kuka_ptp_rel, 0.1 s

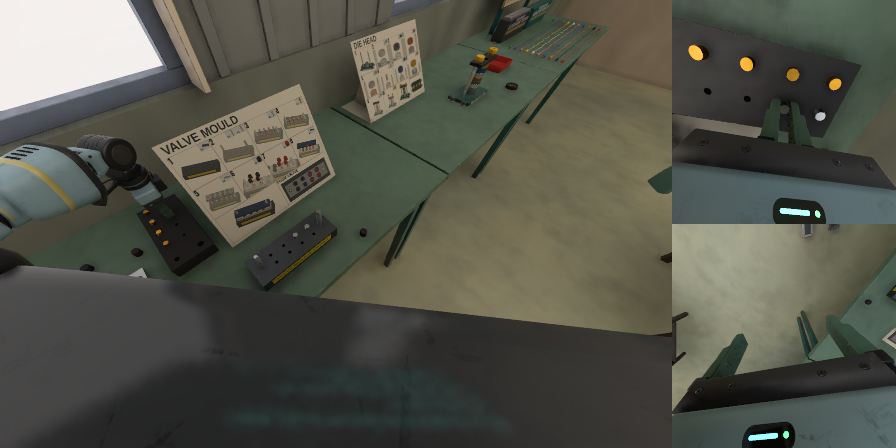R joints 140 75 -92 114 -67 114 -135, 344 -392 402, 0 0 -100, 0 100 0, 110. L joints 73 66 -69 72 80 -79 -35, 474 547 52, -1 0 -100, 64 77 0, 13. Torso joints 484. Base. Head 6 55. Camera 128 8 575, 56 6 -82, 11 -99 0

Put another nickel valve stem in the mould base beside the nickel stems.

L: PTP_REL {A1 0.30, A2 0.23, A3 0.15, A4 0.37, A5 0.03, A6 -0.49, A7 0.12}
L: GRIP(0.0)
